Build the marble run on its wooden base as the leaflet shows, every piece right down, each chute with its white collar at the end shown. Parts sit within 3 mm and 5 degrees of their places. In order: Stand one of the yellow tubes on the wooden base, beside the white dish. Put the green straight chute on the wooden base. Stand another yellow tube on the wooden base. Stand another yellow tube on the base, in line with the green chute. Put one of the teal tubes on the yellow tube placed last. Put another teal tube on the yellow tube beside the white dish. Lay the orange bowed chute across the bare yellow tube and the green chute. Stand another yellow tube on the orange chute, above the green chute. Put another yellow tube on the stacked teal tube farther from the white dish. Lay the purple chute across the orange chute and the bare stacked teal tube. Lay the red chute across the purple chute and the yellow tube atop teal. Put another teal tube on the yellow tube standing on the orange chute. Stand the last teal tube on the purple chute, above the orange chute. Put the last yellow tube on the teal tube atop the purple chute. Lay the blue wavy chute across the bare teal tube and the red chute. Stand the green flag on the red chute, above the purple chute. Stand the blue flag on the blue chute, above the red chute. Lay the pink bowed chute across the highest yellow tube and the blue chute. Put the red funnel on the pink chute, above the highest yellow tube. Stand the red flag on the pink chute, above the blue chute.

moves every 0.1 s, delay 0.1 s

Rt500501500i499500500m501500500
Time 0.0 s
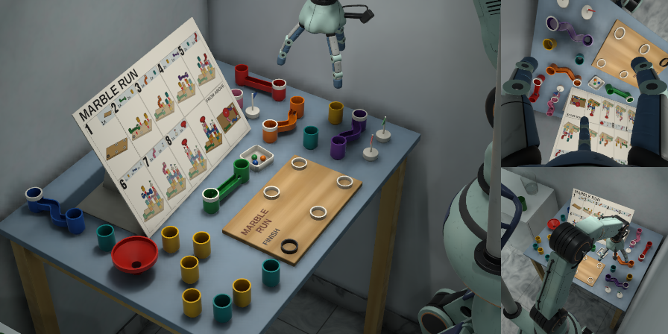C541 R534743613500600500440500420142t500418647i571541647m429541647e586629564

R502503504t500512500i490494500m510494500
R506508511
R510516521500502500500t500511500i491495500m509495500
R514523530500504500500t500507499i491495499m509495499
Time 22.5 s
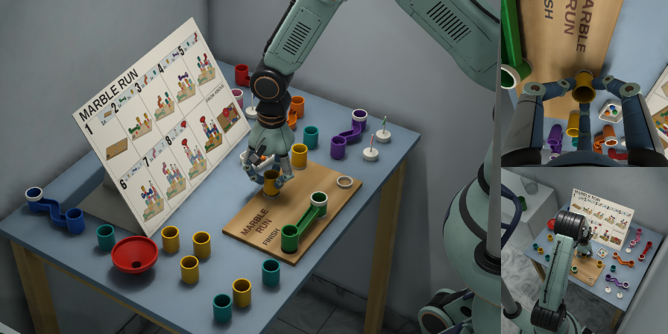C541 R509790573500600498438502578027t500478644i518510644m482511644e551653562

R500504500
R500503500
Ri470482478m530481478
hold
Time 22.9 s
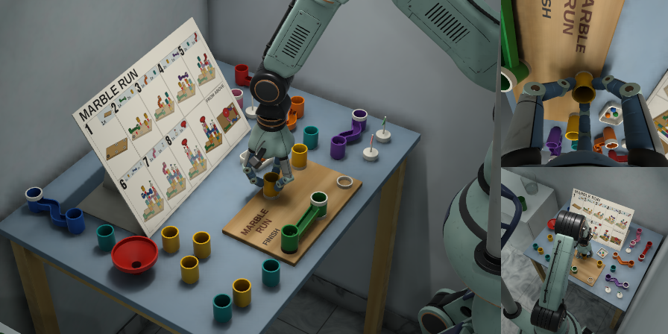C541 R509791573500600498438502578027t500478644i518510644m482511644e551653562

hold
R500501500t500513494i483490491m517490491
R500500500t500501500i499500500m501500500
Rt500498500i502501500m499501500
Rt500496500i503502500m497502500
Ri503502500m497502500
R501499500
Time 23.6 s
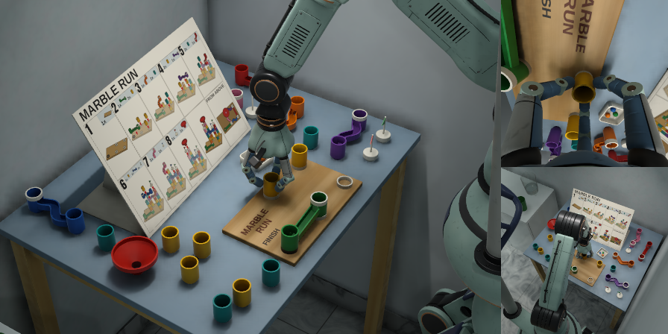C541 R509791573500600498438502578033t500474645i521512644m479512644e551653562

R501491500i503502501m497502501
R499482498t500497501i504503501m496502501
R492477490500499500500t500496502i505503502m496502502
R483476481500497500500m496502501
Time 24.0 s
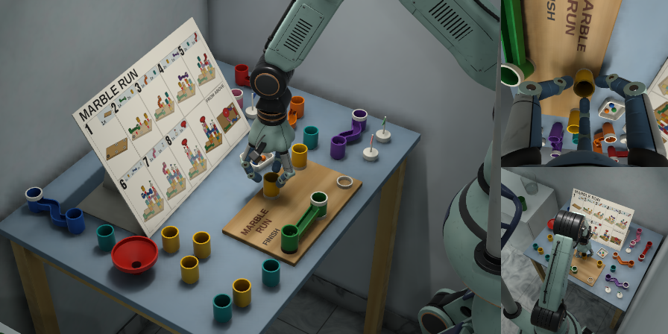C541 R508786572500600498438502578040t500471645i524514645m475514645e553651561

R474481471500493500500t500497501
R467487463501490500500
R464493459501488500500
R463495459500486500500
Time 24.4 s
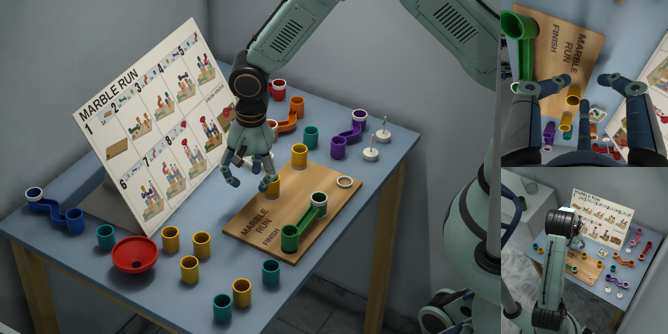C541 R496779559500600499429501570047t500468646i527516647m472516646e552649553

R464497460500487500500i501501500
R465500460500488501500
R467504462500491501500
R471508467500494501500
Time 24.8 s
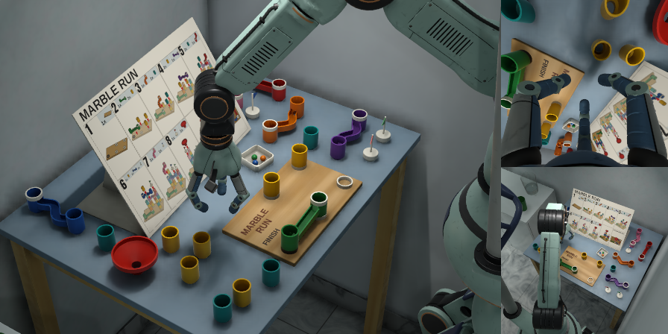C541 R479778539501600500416500555048t500468646i528516647m472516646e543657541

R481511478
R490511489
R496507496
hold
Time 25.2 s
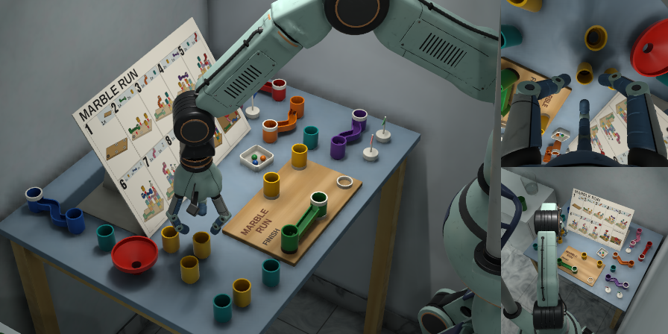C541 R474782532500600500415500553048t500468646i528516647m472516646e540662538

hold
R500500500
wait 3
R500506500
R500513500
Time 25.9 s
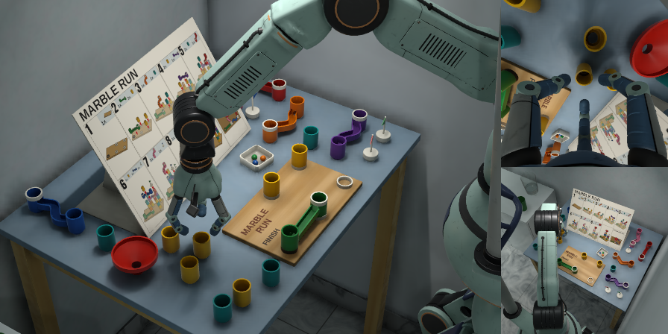C541 R474783532500600500415500553048t500468646i528516647m472516646e539663538

R500517500
R500519500
R500518500
R500515500t500505500i495497500m504498500
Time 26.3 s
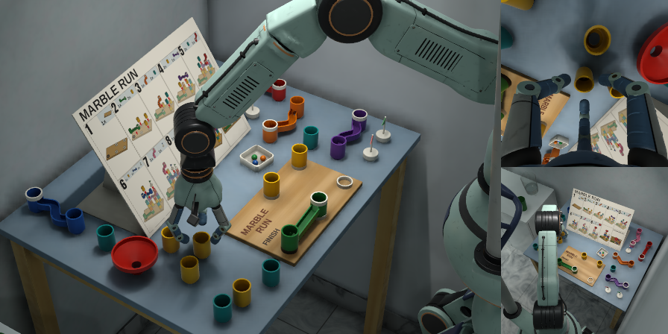C541 R474791532500600500415500553048t500468646i528516647m472516646e536668538

R500510500i497498499m502499500
R500505500t500508498i489493496m510494497
R500502500t500504500i496498500m503498500
Rt500504501i498498501m503498501
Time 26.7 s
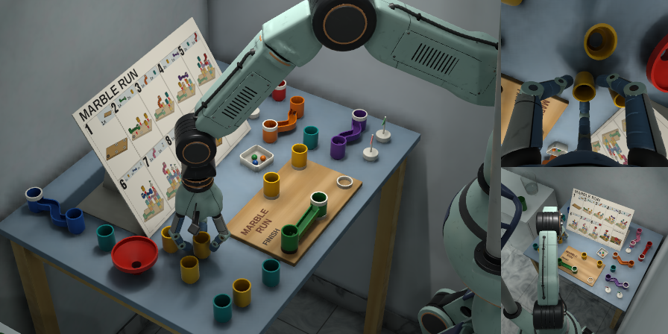C541 R474794532500600500415500553035t500474646i522513645m478513645e535670538

Rt500502501i502501502m501499502
Rt500504501i503502501m503499501
Rt500503499i497498499m503498499
Rt500514494i483490492m516491492
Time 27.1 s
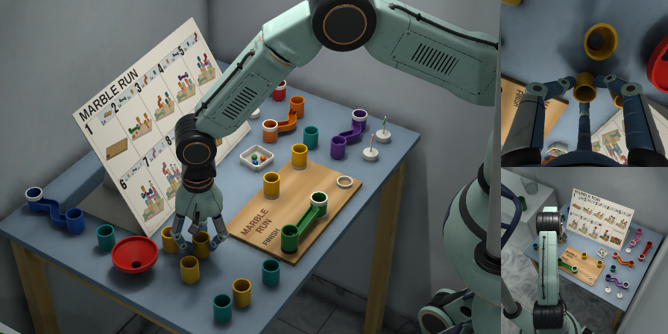C541 R474794532500600500415500553033t500477647i522513647m479512647e535670538

R500498500t500515492i479488489m519488489
R501491500t500515492i480488489m519488489
R504483502500499500500t500515493i480489490m519488489
R515477510
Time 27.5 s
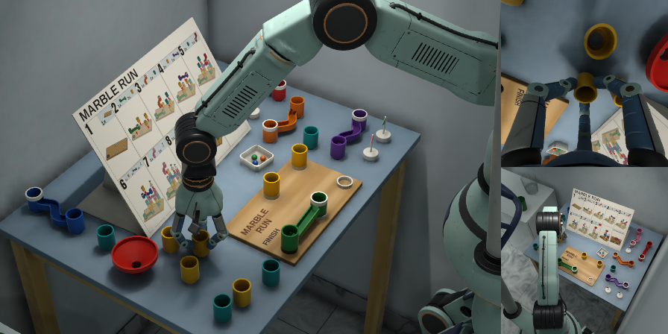C541 R474792532500600500415500553028t500479645i520512646m481511646e537667538

R527476518500498500500i480488489m520488489
R536479523500496500500t500517492i478487488m521487488
R541485527500495499500t500519491i476486486m524486486
R544489528500494499500t500521489i473484483m527484483
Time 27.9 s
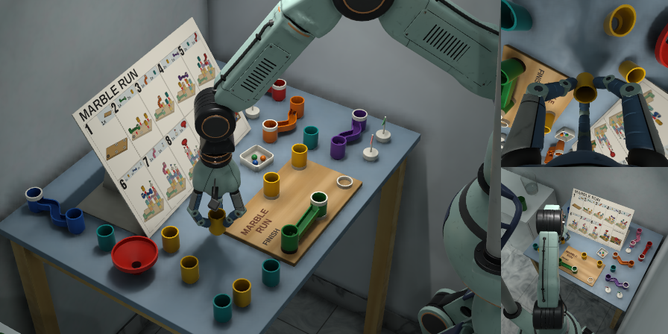C541 R484783539499600500413499550028t500479645i520511646m481511646e544656542

R544492528500493499500t500522488i472484482m528484482
R544494529500492499500m527484482
R544496529501492499500t500522489i473484483
R545496529501492499500
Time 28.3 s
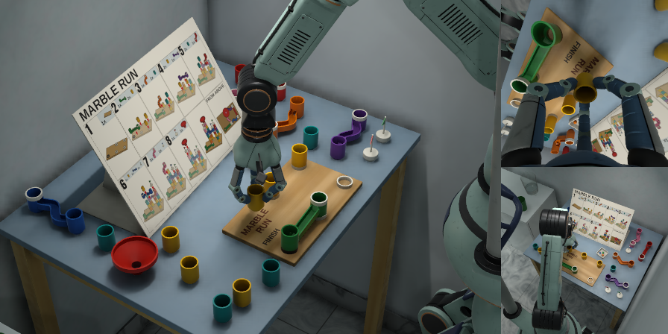C541 R506779553499600500408500539027t500480645i519511645m481511645e557643551

R544497528500492499500
R544498528500492500500
R544499529501493500500
R545500529501494499500
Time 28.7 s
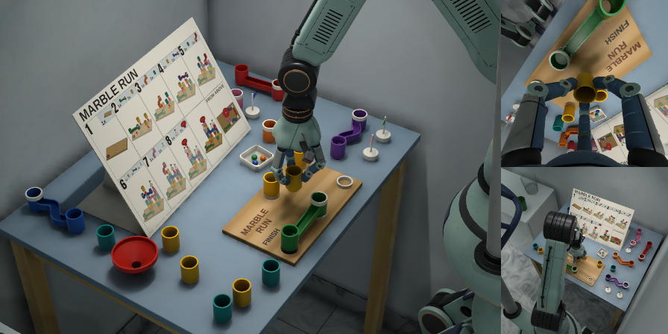C541 R523778564499600500404499528027t500480645i520511645m481511645e564639556

R544502528500495499500
R541504526500497499500
R535506523501498499500t500521489m526484483
R523509516
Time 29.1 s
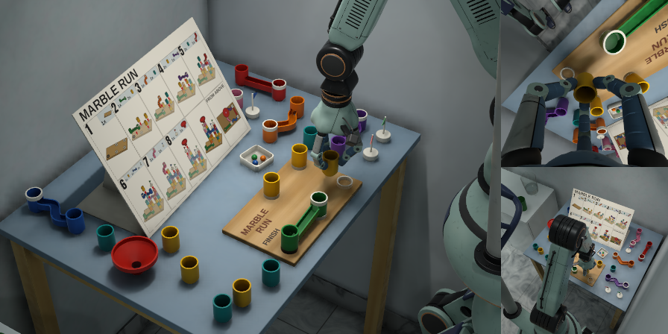C541 R542778577499600499402500521027t500480645i520511645m481511645e572635562

R513510509
R505506503t500519491i476486486m523486486
Rt500514494i481489490m518489490
R500500500
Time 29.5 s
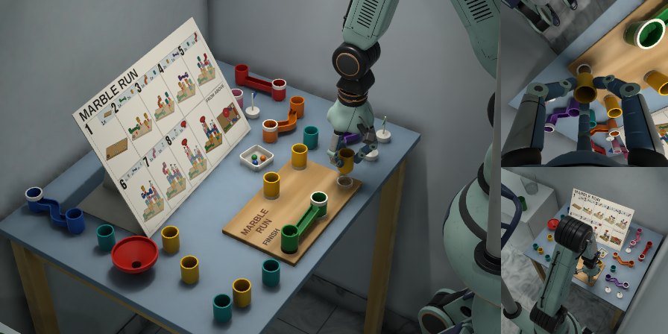C541 R549782582500600500402500520027t500479645i520511646m481511645e573637566

Rt500515493
hold
hold
R501507500499500500500
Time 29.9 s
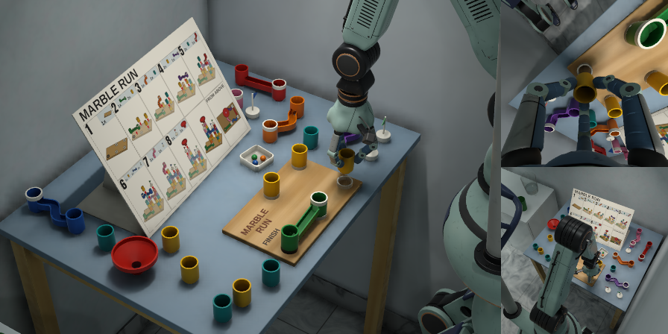C541 R549782582500600500402500520028t500479646i520511646m481510646e573637566

R501514499498500500500
R500515500
R500512500
R500510499
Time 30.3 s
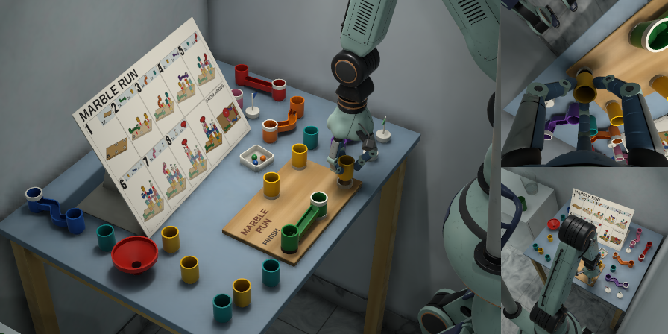C541 R549787582500600498402500520028t500479646i520511646m481510646e569640569

R500508500
R500506500
R500505500
R500504500
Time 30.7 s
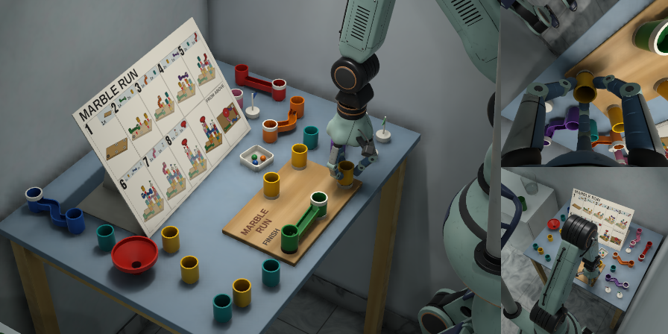C541 R549791581500600498402500520028t500479646i520511646m481510646e566643571

R500503500
Rm519488490
Rt499518491i477487487m521487487
Rt499520490i475485485m524485485
Rt499521489i473484483m525484484
Rt500516492i479488488m520488489
R500501500t500506498i493496497m507496497
R500500500t500499500i501501500m499501500
Rt500497500i503502500m497502500
Rt500495500i504502500m496502500
Rt500490500i507504500m493504500
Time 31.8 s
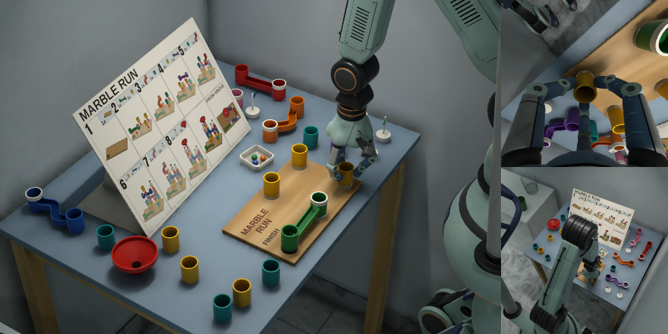C541 R549791581500600499402500520033t500477646i522513646m479512646e566644571

R500498500i506503501m494504501
R500490500t500495501
R499481498
R494475489499499500500
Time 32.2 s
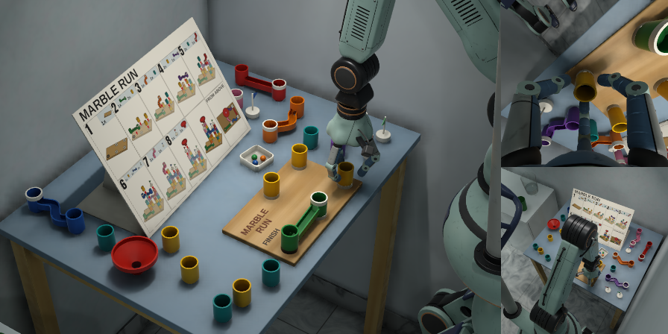C541 R549789582500600499402500520047t500468646i528516646m473515646e567642570

R487473478500497500500
R479477467500495500500
R473485458500493500500
R470492454500491500500
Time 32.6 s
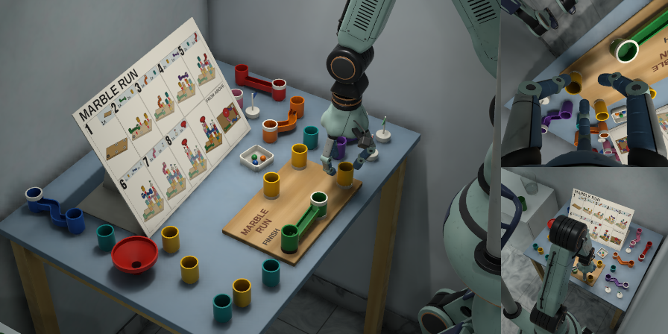C541 R544778573500600499401500516048t500468647i528516647m472516647e573635561

R470495452500489500500
R471498453499488500500
R470500452499488501500
R470502453500488500500
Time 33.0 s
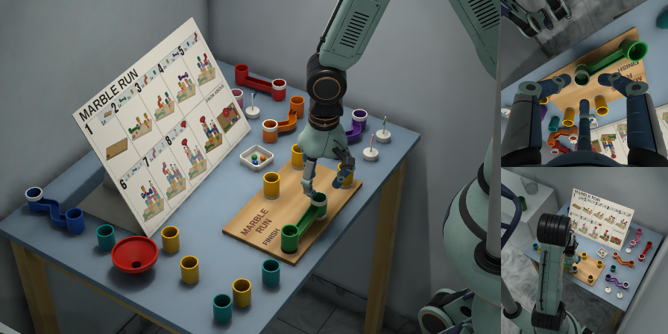C541 R530776550500600500400500498048t500468647i528516647m472516647e567635547

R470502452500488500500
R471504453499490501500
R471505454499492501500
R473508457499494500500
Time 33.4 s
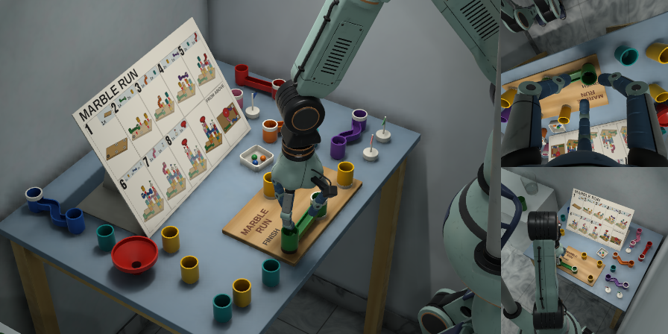C541 R518777531500600501401500484048t500468647i528516647m472516647e561638539

R476511462499496500500
R484512474
R491511486
R496507495
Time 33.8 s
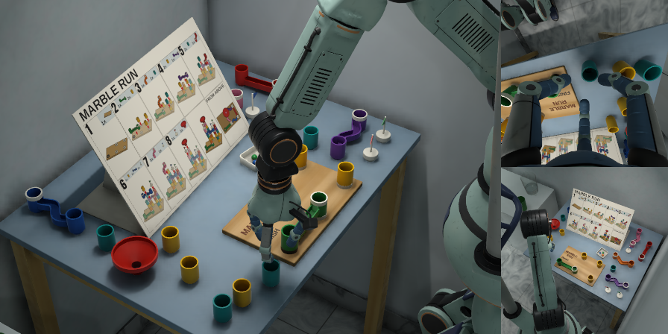C541 R509781515501600501403501477048t500468647i528516647m472516647e554645530

hold
hold
hold
hold
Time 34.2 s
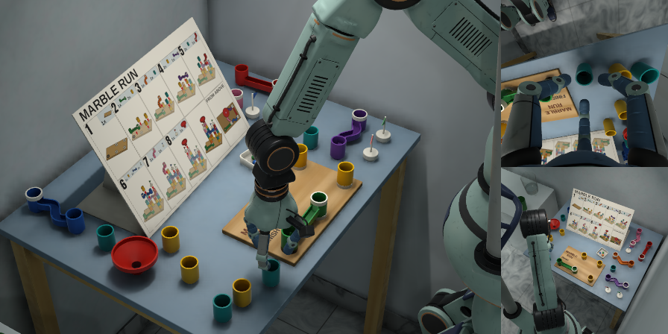C541 R508783514500600500403500477048t500468647i528516647m472516647e552647529

R500506500
R500512500
R500517500
R500519500
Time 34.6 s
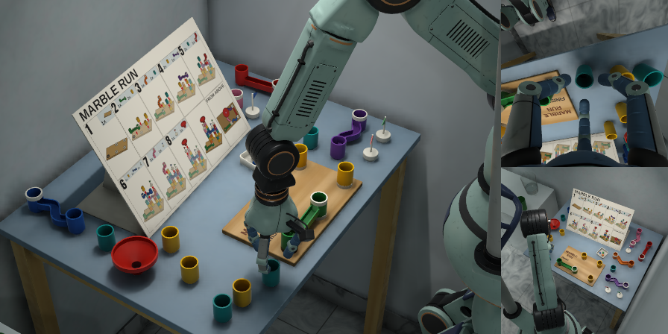C541 R508786514500600500403500477048t500468647i528516647m472516647e551648529

R500518500
R500515500t500507500i495497500m505497500
R500510500t500504499i496498499m504498499
R500505500t500514495i483491493m516491493
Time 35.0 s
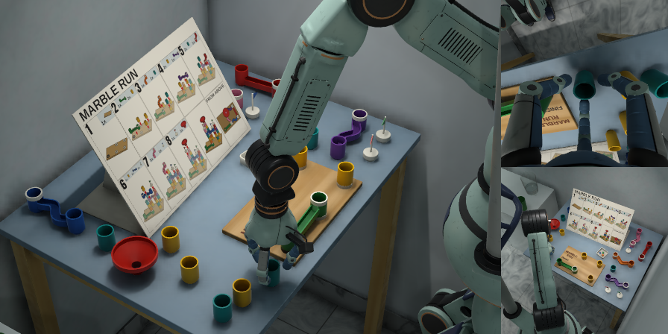C541 R508794514500600500403500477041t500472647i525514647m475514646e546654528

Rt500505500i496498500m504498500
Ri498499501
Rt500505498i493496498m507496498
Rt500517491i477486487m523487487
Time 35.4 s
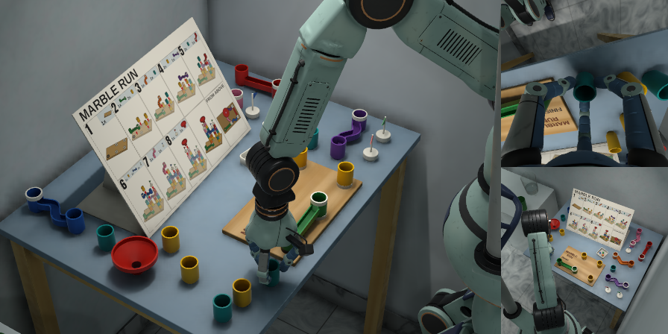C541 R508794514500600500403500477032t500477647i521512646m479513646e546654528

Rt500526484i467480475m534480475
Ri468481476
R500499500m532482476
R500491500
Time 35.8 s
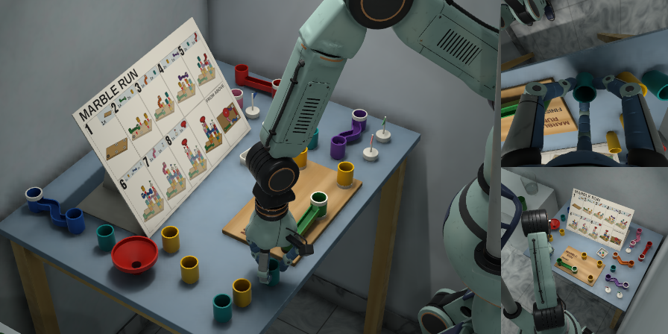C541 R508794514500600500403500477027t500479644i519511645m481511645e546654528

R501482501500499500500
R503470504
R507463510500499500500
R513464521500497500500
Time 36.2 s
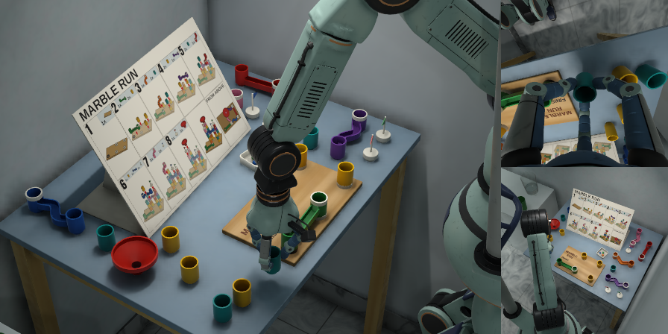C541 R509782516500600500403500476027t500479644i519511645m481511645e553645531

R519469531500496500500
R523479538500495499500
R526489542501495499500
R527493544501494499500
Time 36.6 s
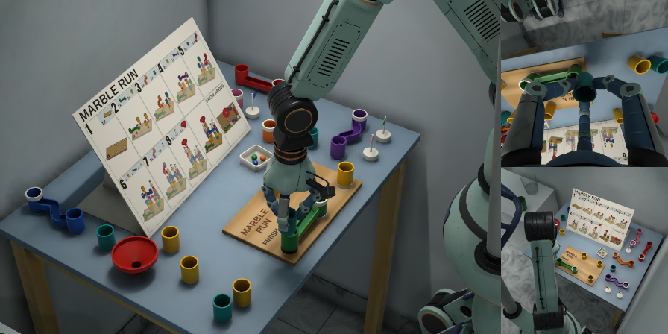C541 R519772532500600500405500469027t500479644i519511645m481511645e565636540

R527494543501494500500
R527495543501494500500
R527495543501494499500
R527495544501494499500
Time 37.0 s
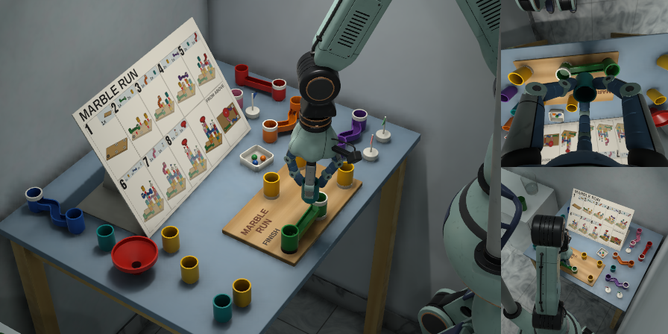C541 R530770551499600500408499460027t500479644i519511645m481511645e574631548

R527496545500494499500
R527498545500495500500
R527499544501497500500
R525502540502498499500
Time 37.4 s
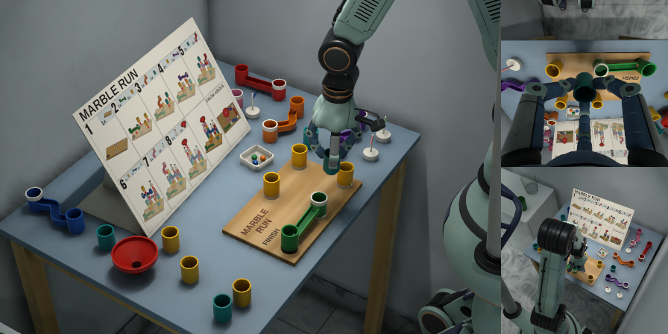C541 R542768570499600499411499454027t500479644i519511645m481511645e581629555

R521505535501498499500
R514508524
R507509513
R502506505i468482476m532482476
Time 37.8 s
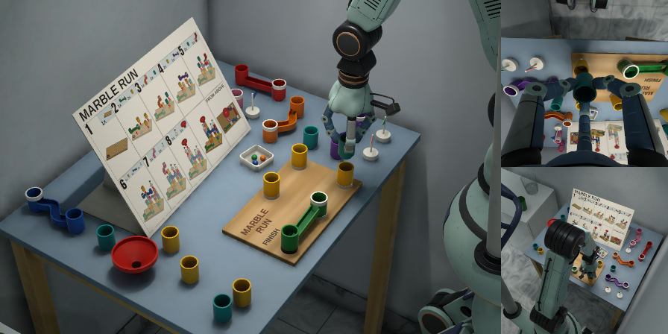C541 R549771581500600499412499452027t500479644i519511645m481511645e581630561

hold
hold
R500500500501500500500
hold
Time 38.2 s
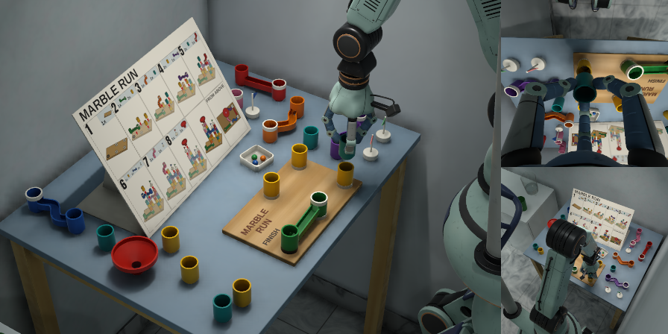C541 R549772581500600500412500452027t500479644i519511645m481511645e581631561

hold
R501508501499500500500
R501515501498500500500
R500516501
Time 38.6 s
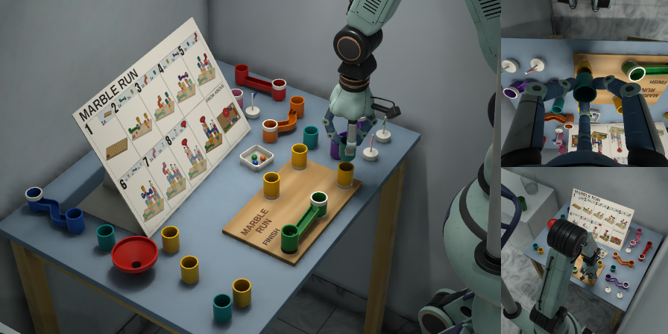C541 R549774582500600499412500452027t500479644i519511645m481511645e580631562

R500513500
R500510500
R500507500
R500506500
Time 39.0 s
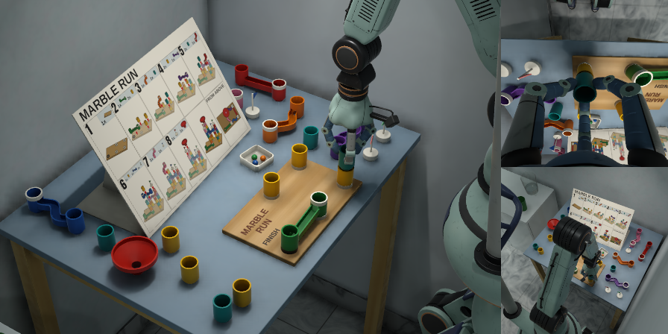C541 R549779582500600499412499452027t500479644i519511645m481511645e575635565

R500505500
R500503500
R500503500
hold
Rt500523487
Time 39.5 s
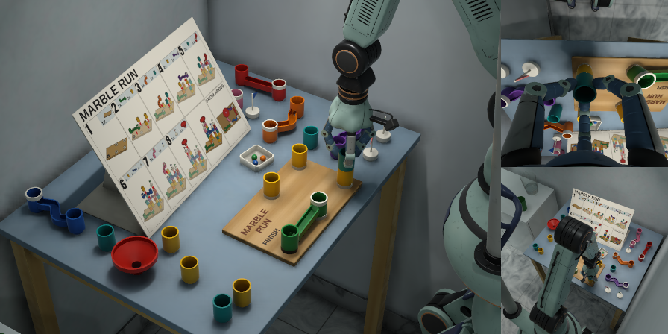C541 R549781582500600499412499452027t500479644i519511644m481511644e573636567

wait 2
R500501500t500512494i482490490m518490490
Rt500501500i499500500m501500500
R500501500t500498500i502501500m498501500
Rt500496500i503502500m497502500
Rt500494500i505503500m495503500
R500499500t500492501i507504501m493504501
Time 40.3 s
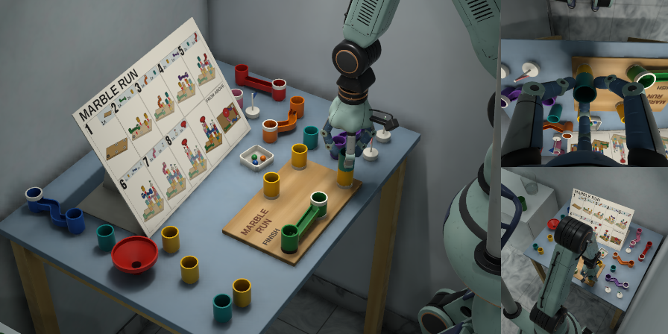C541 R549781582500600499412499452035t500474645i522513645m478513645e573636566

R500492500t500494502m494503502
R500485501
R497481507i501501501
R494480515500498500500t500499500
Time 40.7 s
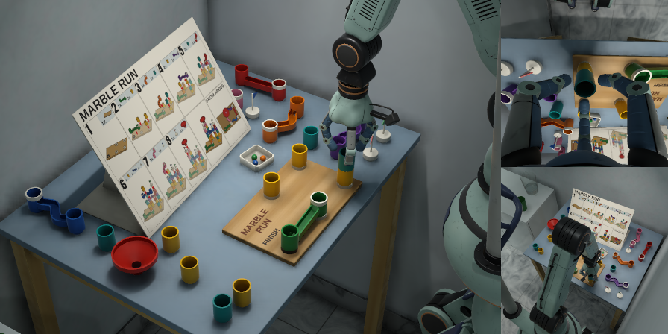C541 R549777582500600499412499452048t500468646i528516646m472516646e576634565

R489485526500495500500i500500501
R483491537500493500500
R481497542501491500500
R480501544501489500500
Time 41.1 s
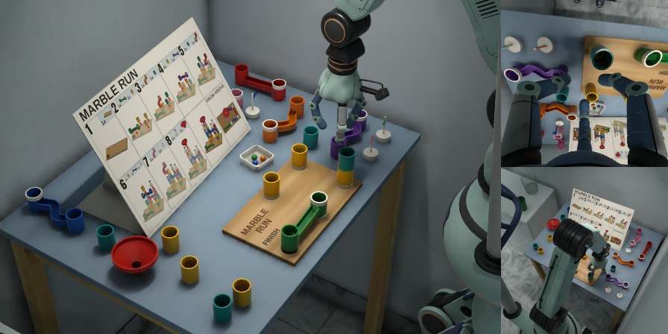C541 R543771595500600499416499445049t500468646i528517647m472516647e579633566

R480506544501489500500
R482511541501491500500
R486518532501493500500
R490523523501496500500
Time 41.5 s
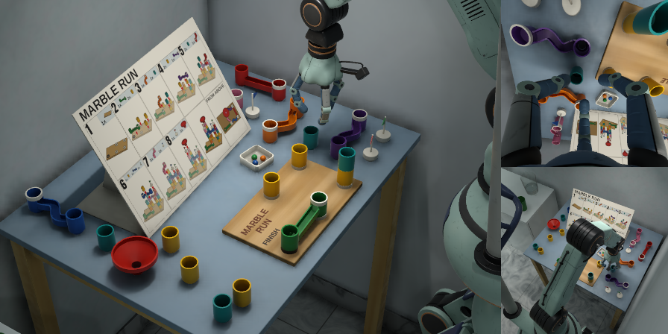C541 R534775613500600499425499433048t500468646i528516647m472516647e573641576

R494521513
R498515505
R500507501501500501500
hold
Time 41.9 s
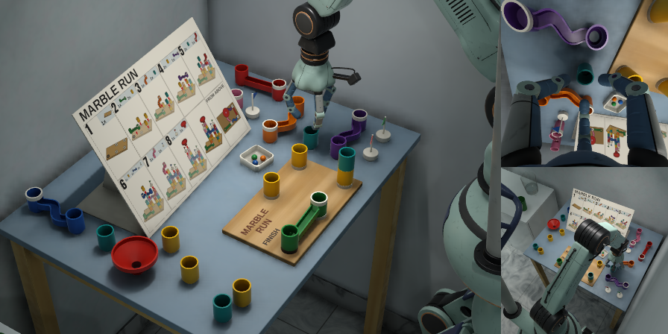C541 R532782618500600499427500431048t500468646i528516647m472516647e568649582

R500500499
hold
hold
hold
R500506500
